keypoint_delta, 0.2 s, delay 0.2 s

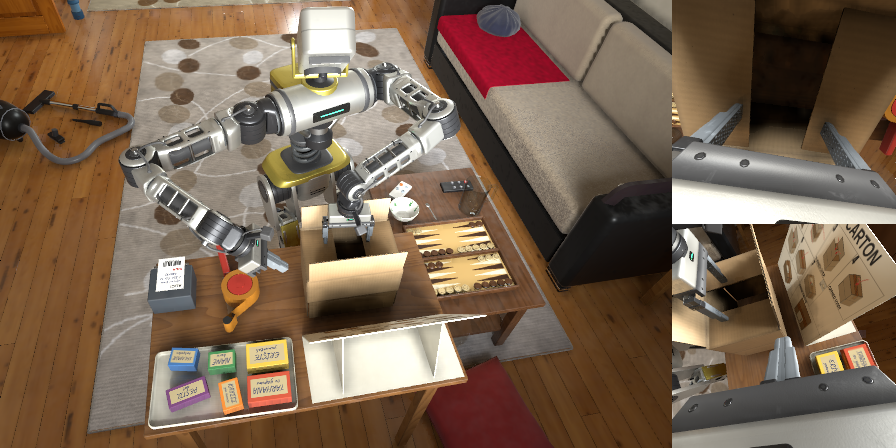R -93 926 648, 65 76 7, 10 0 -100, 0. L 73 1016 813, 0 100 0, -100 0 -9, 110. Base. Camera 1215, 3 76 65, 100 -4 0

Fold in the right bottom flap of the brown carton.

R503502487503497502504497493 L500502500496501500505501500 B500500500
